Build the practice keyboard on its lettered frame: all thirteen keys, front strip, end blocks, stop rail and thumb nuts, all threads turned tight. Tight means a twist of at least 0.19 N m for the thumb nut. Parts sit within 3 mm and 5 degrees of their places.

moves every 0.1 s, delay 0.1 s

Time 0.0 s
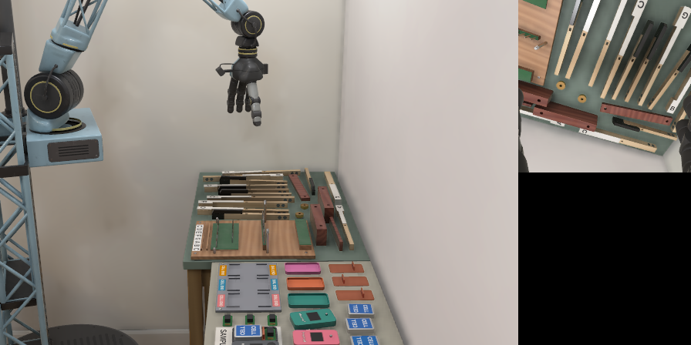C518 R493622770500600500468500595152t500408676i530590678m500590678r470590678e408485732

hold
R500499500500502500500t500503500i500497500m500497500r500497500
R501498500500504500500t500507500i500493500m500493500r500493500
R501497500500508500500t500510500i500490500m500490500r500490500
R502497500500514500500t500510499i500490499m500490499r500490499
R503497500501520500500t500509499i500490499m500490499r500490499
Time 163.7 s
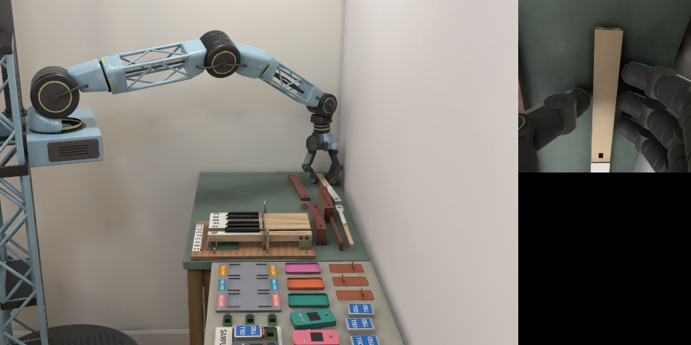C518 R560697829505600501599495515027t500474676i530524678m500524678r470524678e470576773

Rt500503500i500497500m500497500r500497500
Rt500504500i500496500m500495500r500495500
Rt500504500i500496500
Rt500504500i500496500m500495500r500495500
Rt500499500i500496500m500495500r500495500
Rt500499500i500495500m500501500r500501500
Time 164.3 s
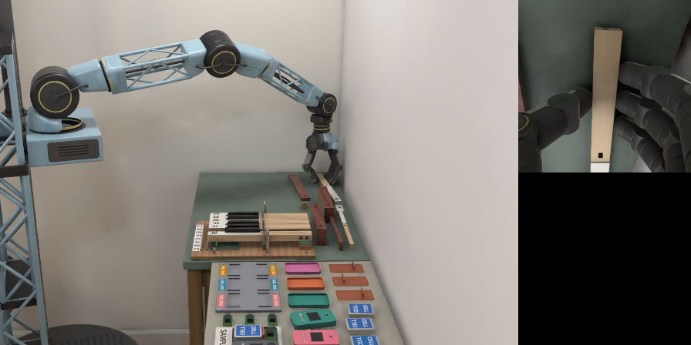C518 R560696829505600501599495515019t500476676i530520678m500519678r470519678e470576773

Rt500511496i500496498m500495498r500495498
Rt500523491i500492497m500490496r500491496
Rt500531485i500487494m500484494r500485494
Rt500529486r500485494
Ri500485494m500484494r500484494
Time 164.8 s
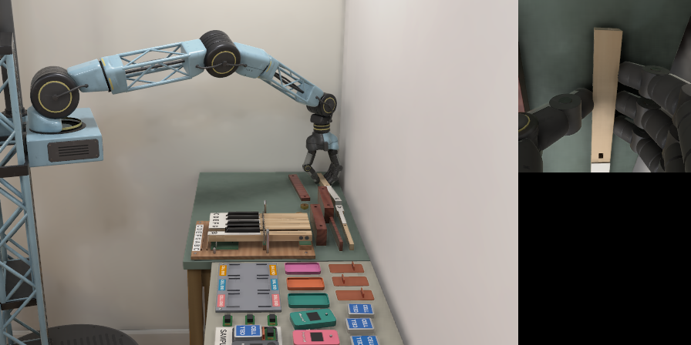C518 R560697829505600501599495515016t500479675i530519678m500518678r470518678e470576773

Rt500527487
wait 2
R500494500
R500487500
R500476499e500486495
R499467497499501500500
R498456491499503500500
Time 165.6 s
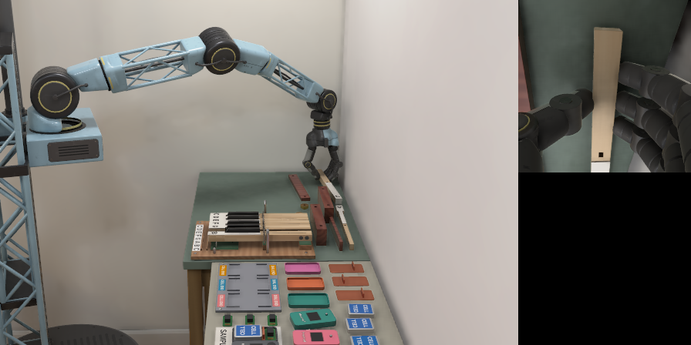C518 R560692829505600501599495515016t500479675i530518677m500518678r470518678e470573772

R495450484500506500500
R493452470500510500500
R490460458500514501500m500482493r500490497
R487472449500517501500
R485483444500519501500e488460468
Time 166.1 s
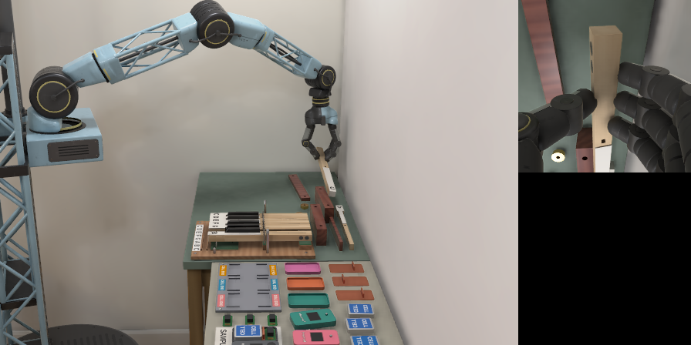C518 R558669818506600500600494501015t500481674i530518677m500519678r470515677e465550763

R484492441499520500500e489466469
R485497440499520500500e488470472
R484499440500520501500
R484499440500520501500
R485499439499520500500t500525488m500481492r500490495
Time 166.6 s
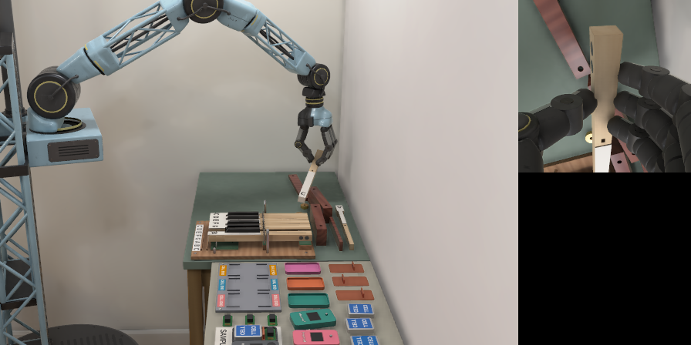C518 R549665787506600498594494466015t500481674i530518677m500519678r470515677e459532747

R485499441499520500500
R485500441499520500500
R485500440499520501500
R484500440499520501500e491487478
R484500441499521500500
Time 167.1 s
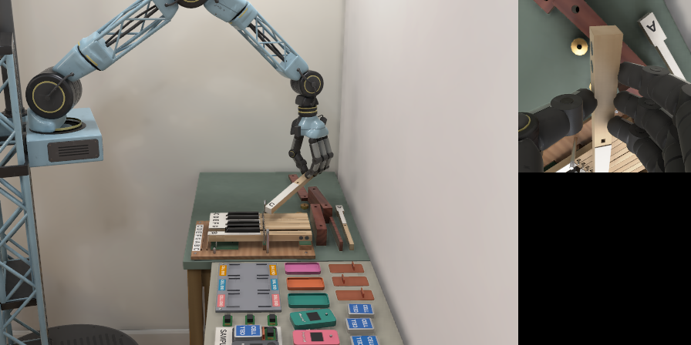C518 R541665753505600495573493432015t500481674i530518677m500519678r470515677e452520734

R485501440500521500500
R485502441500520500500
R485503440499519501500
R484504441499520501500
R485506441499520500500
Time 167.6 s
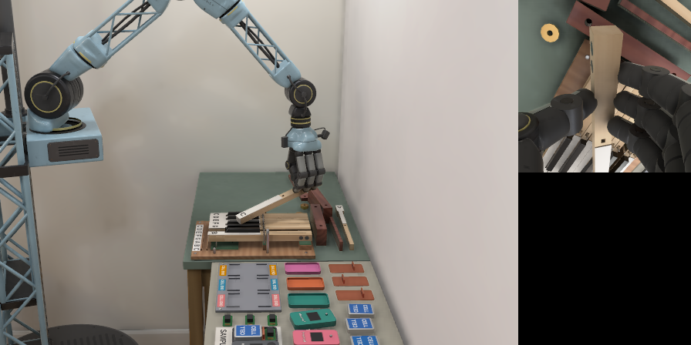C518 R533666724503600494546493412015t500481674i530518677m500519678r470515677e449517725

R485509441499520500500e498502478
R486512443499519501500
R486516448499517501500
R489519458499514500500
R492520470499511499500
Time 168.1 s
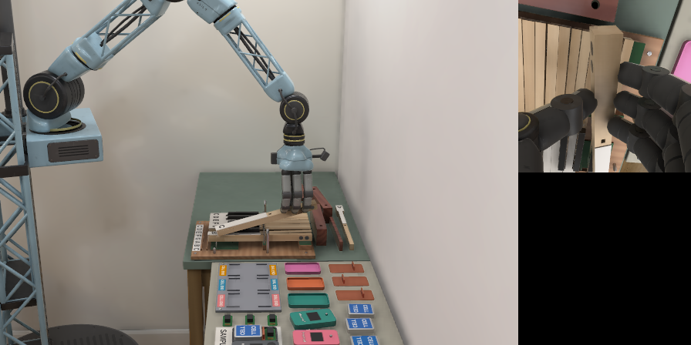C518 R526671695500600492513493401015t500481674i530518677m500519678r470515677e449518715

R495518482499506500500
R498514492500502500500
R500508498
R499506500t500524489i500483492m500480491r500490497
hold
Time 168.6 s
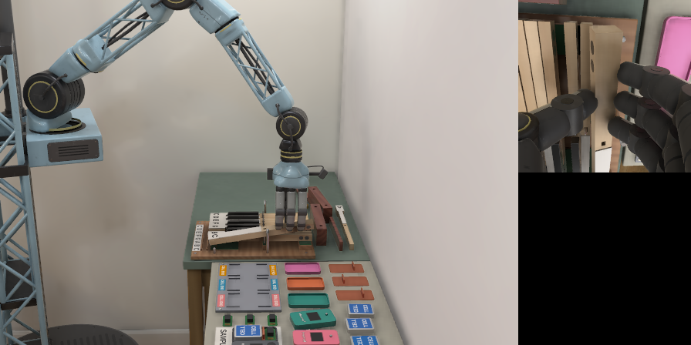C518 R523679685498600492503492400015t500481674i530519678m500519678r470515676e452523711

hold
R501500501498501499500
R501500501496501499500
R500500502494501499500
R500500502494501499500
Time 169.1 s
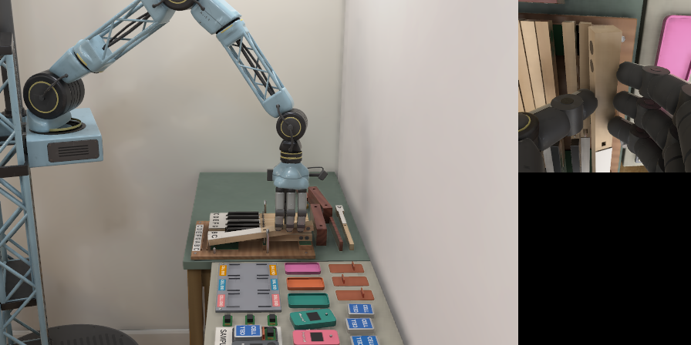C518 R523680686498599489502489401014t500481674i530519678m500518678r470515677e453523716

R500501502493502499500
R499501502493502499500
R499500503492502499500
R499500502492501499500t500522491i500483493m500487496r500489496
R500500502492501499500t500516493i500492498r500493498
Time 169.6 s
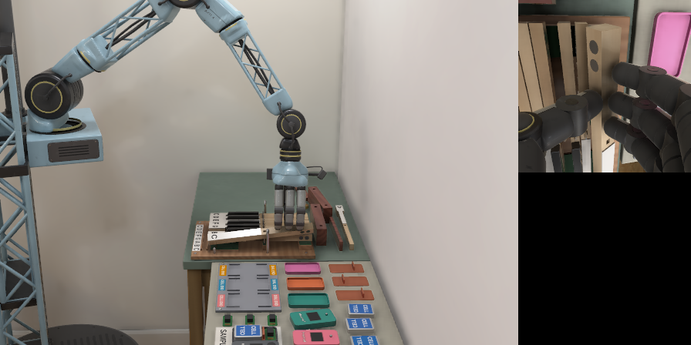C518 R523680686498598478499478402000t500491670i530511674m500510674r470508674e454524726

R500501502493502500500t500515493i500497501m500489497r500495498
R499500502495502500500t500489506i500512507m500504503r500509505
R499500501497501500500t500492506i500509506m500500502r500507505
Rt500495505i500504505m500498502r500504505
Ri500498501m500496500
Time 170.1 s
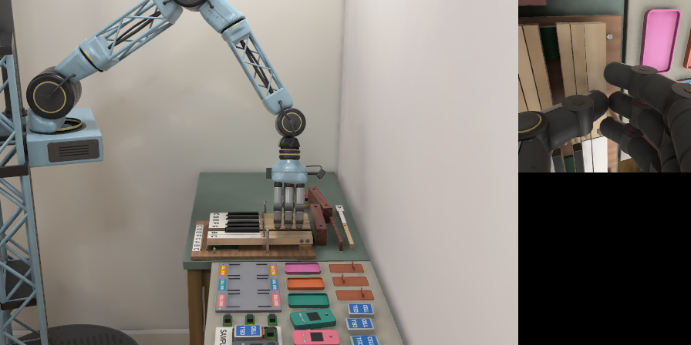C518 R523680687498595468496468405001t500490674i530510677m500514678r470509676e456526737

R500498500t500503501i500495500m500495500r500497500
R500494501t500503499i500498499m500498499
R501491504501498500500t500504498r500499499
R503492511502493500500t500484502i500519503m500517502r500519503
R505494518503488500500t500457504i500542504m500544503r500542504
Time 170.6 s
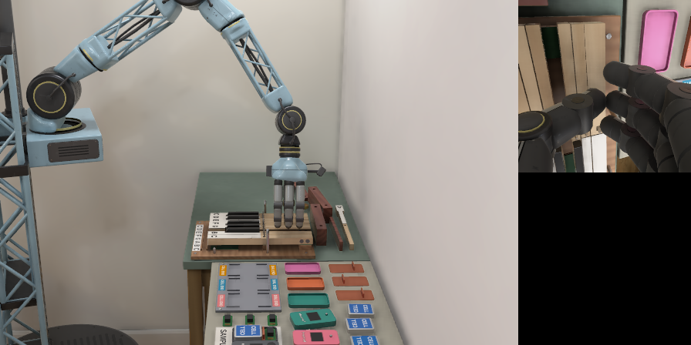C518 R523678688499595469497469405000t500490675i530507677m500511678r470507678e455524737

R507496525503484500500t500440501i500557501m500552501r500558501
R508497527504483500500i500544498r500545498
R508498528504483501500t500470496i500527496m500524496r500527496
R508498526504483501500
R509498526504483501500
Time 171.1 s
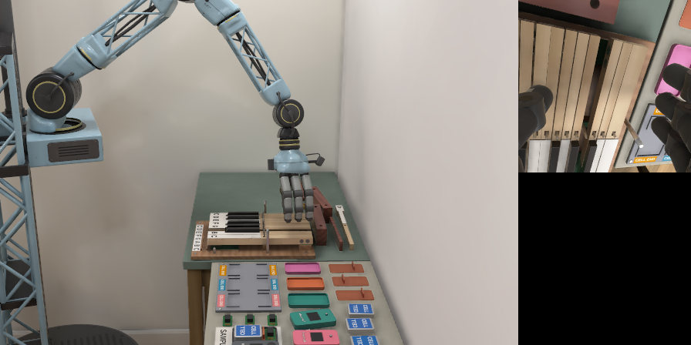C518 R526676700506597475523474406107t500433678i530566679m500564680r470566680e452520735

R509499527504484501500
R508500527504484502500m500501500
R508500527504483502500
R509499526504483502500
R509499526504483502500
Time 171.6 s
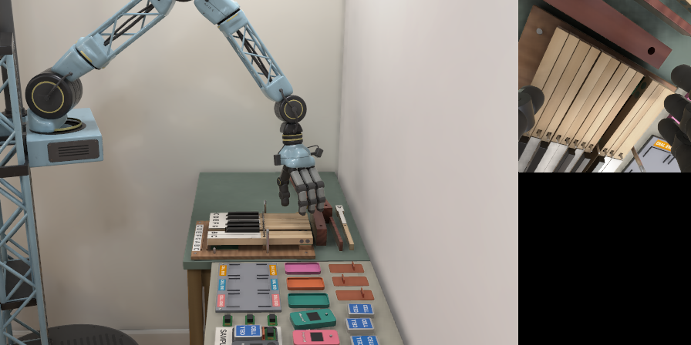C518 R532675716509598484554481418119t500428676i530570678m500571678r470570678e451519730

R508500527504483502500
R508500527503483502500e503505487
R509499526503484503500e505507488
R509500527503484503500e506508490
R509500527503483503500e507509492
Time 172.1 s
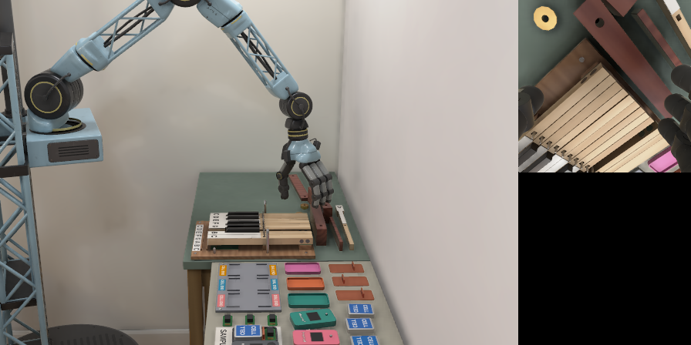C518 R535675728509599491575488435119t500428676i530570678m500571678r470570678e453522726

R508501527503483503500
R509501526502483503500
R509502527502483503500
R509502528502483504500
R509501527502484504500
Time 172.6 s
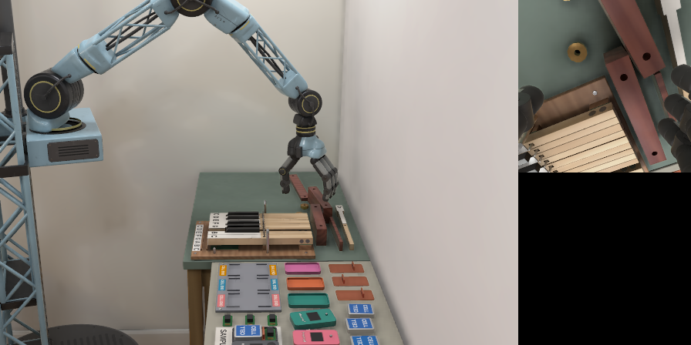C518 R541676744504600498593496464119t500428676i530570678m500571678r470570678e458529724

R509503527501484504500
R509504527501484503500
R509505528501483503500
R509505526501483503500
R508507526500484504500
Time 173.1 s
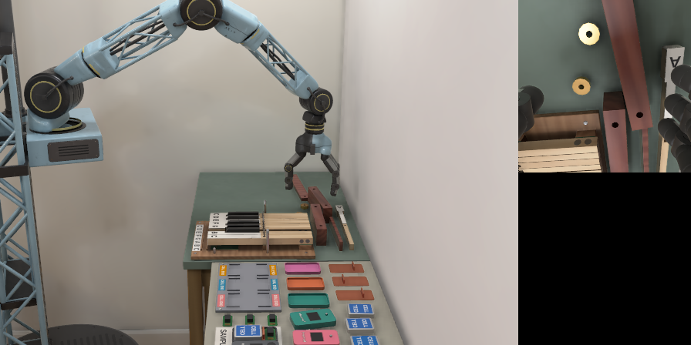C518 R545677757498600499600502491119t500428676i530570678m500571678r470570678e463536726

R508510525500485504500
R508514524500486503500
R506516518500489502500
R503514512500493501500
R502510506500497500500e504511501
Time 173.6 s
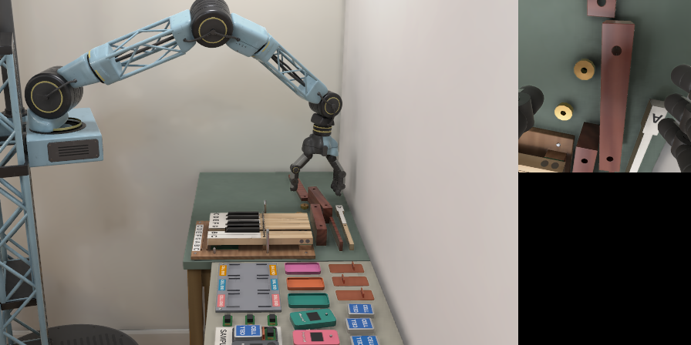C518 R549683769491600498598509517119t500428676i530570678m500571678r470570678e469548732

R501506501
R500502499
hold
hold
R500502500
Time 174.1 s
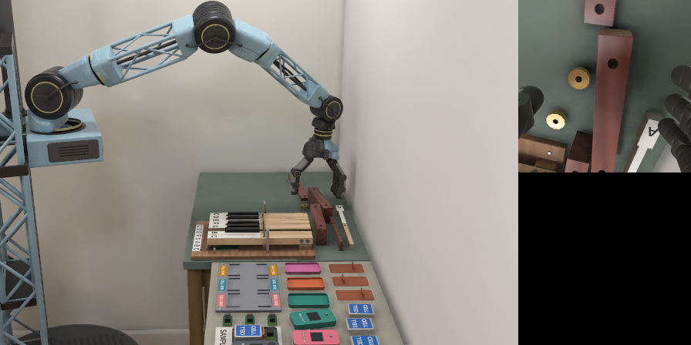C518 R549686771491600498598509520119t500428676i530570678m500571678r470570678e470551732

R500505501
R499510501
R499514501
R499515501
R499513502
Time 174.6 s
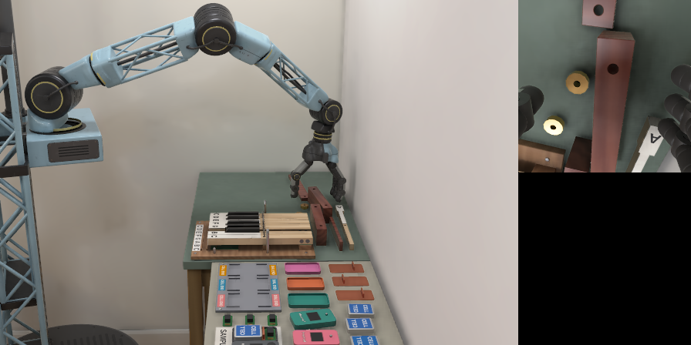C518 R549691771491600498598509519119t500428676i530570678m500571678r470570678e471554733

R499510501
R500507500
R500503498
R500501495
R500500491
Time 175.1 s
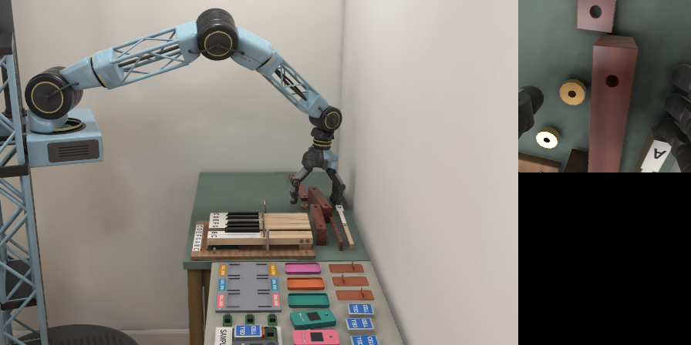C518 R549695771491600498598509520119t500428676i530570678m500571678r470570678e472556733

R500500488
R500500486
R500499484r500501500
R500500484
R501500484
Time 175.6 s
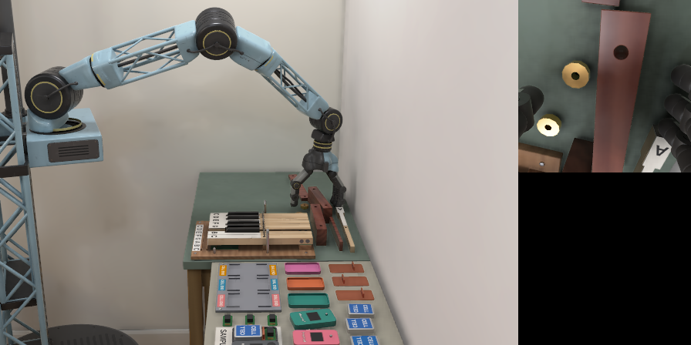C518 R549695765491600498598509520119t500428676i530570678m500571678r470570678e472555730

R501500484
R501499484
R500499484
R500500485
R500500487e499500489
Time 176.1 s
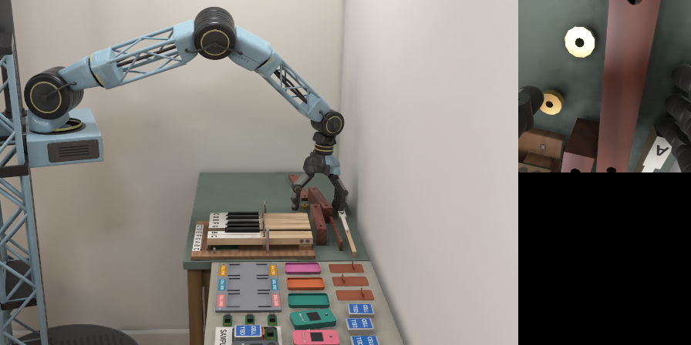C518 R549695757491600498598509520119t500428676i530570678m500571678r470571678e471555725

R500499491
R500493496
R500487501
R500482501
R499483500
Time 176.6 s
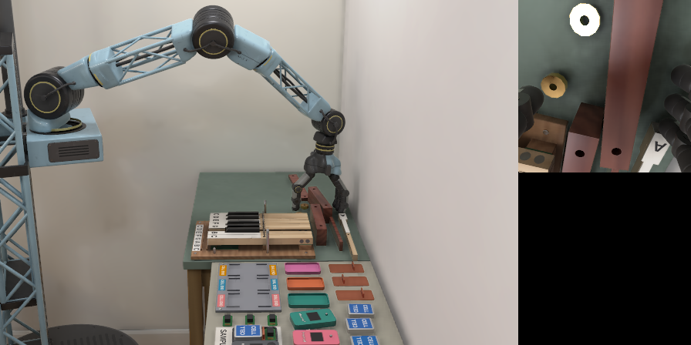C518 R549692753491600498598509520119t500428676i530570678m500571678r470571678e470553722

R500487500
R500491501
hold
R500499500
hold
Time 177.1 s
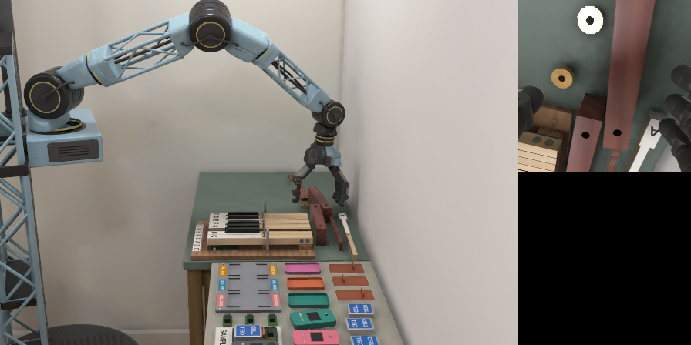C518 R549686753492600498598509520119t500428676i530570678m500571678r470571678e469549722

hold
R499494500t500502500i500498500m500498500r500499500
R499487500t500505500i500495500m500494500r500495500
R497477500t500508500i500492500m500491500r500492500
R493471501t500510500i500490500m500489500r500490500
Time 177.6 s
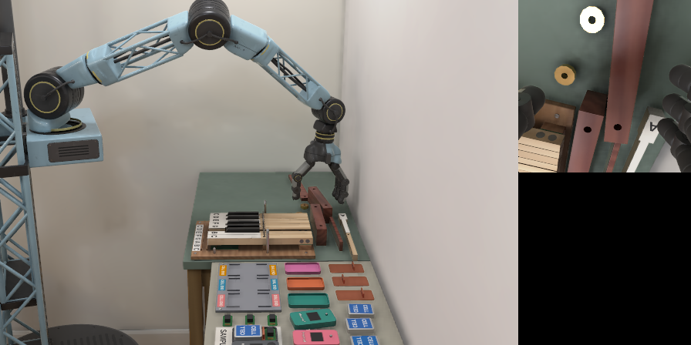C518 R549683753491600498598509520113t500430676i530567678m500567678r470568678e468547722

R487469503t500509500i500489500m500489500r500489500
R481472504i500488500m500489500r500489500
R474478505500500500500t500505500i500488500m500489500r500488500e483471496
R470484505500500499500t500506500i500488500m500488500r500488500e482472496
R467491506t500508500i500489500m500488500r500488500
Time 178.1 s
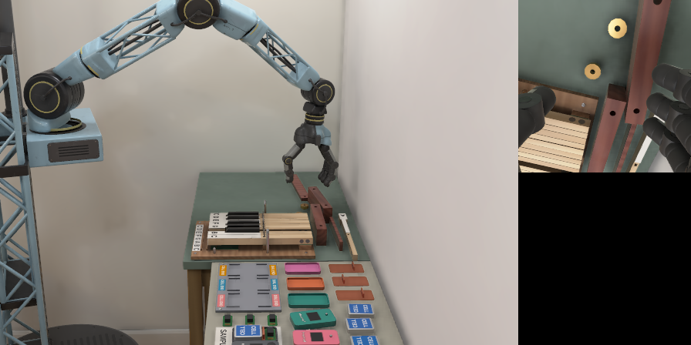C518 R539669755492600498598508519087t500440676i530551678m500551678r470551678e460533721

R466496507500501499500t500509500i500489500m500488500r500489500
R465499504501502499500t500509500i500488500m500488500r500489500
R465499499501502498500t500510500i500488500m500488500r500488500
R469499490501503495500t500511500i500488500m500488500r500488500
R475500481501504493500t500512500i500488500m500489500r500488500
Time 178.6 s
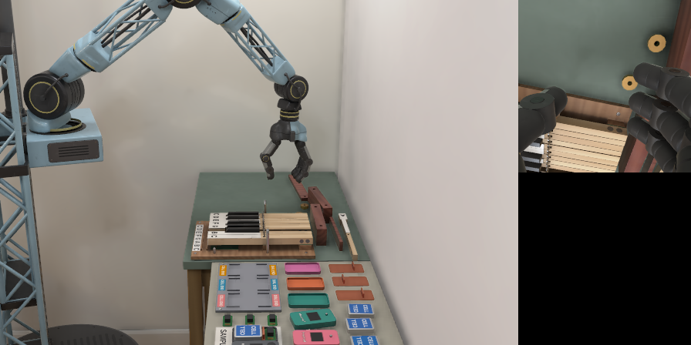C518 R522668756497600499598504517057t500452676i530533678m500532678r470534678e451520721

R486500472501505492500t500512500i500488500m500489500r500488500
R498500467502505491500t500512500i500495500m500495500r500493500
R507500466501504492500t500512500i500495500m500495500r500494500e491492484
R512500467501503493500t500513500i500496500m500496500r500496500
R516500469500503494500t500509500i500499500m500499500r500499500
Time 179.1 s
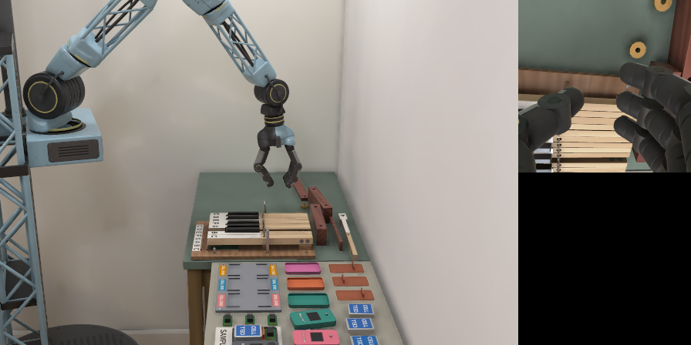C518 R519667741512599500599488509028t500469676i530521678m500521678r470521678e442511716

R518500470500503495500t500507498i500495499m500495499r500494499
R519500471500502496500t500502500i500499500m500499500r500499500
R519500471500502497500t500503500
R521500472500502497500t500507498i500497499m500498499r500497499
R521500473500501497500t500501500i500501500m500501500r500501500
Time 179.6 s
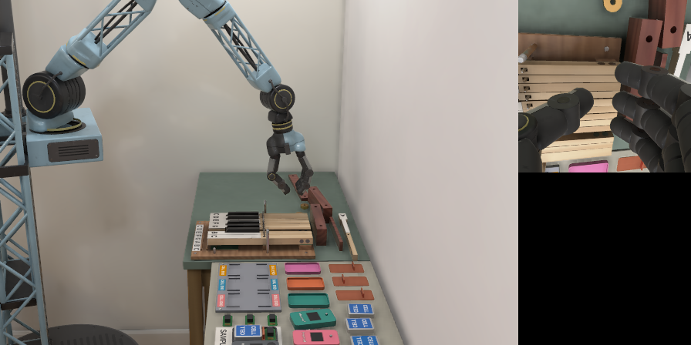C518 R529668725519598500598481505017t500477676i530518678m500518678r470518678e442512708

R522500473t500501500i500501500
R523500473500501498500t500499501
R523500473500501498500
R522500473500501498500e504514481
R523499473e505515481
